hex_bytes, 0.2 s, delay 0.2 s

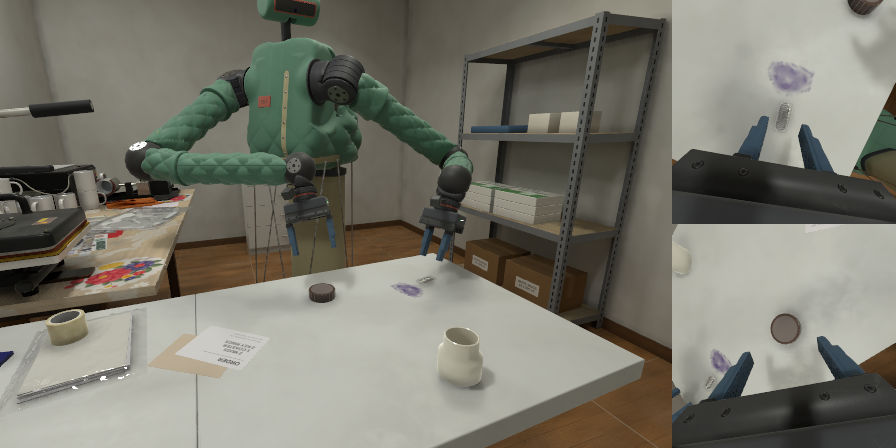R -60 287 827, 18 91 -37, -97 23 9, 89. L 256 330 879, -30 92 -24, -61 0 79, 43. Camera 1134, 0 26 96, 100 2 0

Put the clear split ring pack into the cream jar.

8007FF80080080080030E8108079527EA7FB8279BE
